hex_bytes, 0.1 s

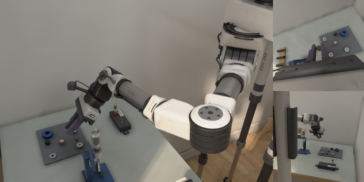R -222 579 656, -64 74 -22, -33 0 94, 17. Base. Camera 724, 0 55 84, 100 0 0

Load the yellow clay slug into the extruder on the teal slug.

85D7687048207EE7E5E31800800800
